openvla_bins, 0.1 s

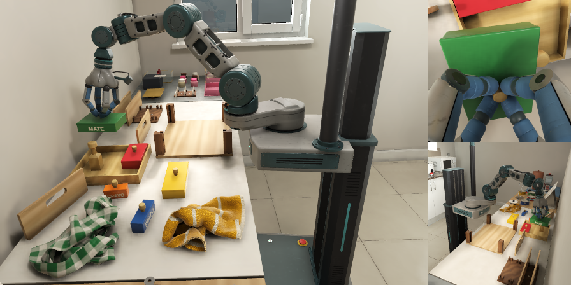R -406 -108 1163, -16 94 31, -82 5 -57, 12, tips 0 -15 156, 15 0 156, 0 15 156, -15 0 156. Base. Camera 575, -4 -90 -43

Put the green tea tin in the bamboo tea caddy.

128 131 127 128 123 126 0 128 128 128 128 128 128 128 128 128 128 128 128 128 128 128
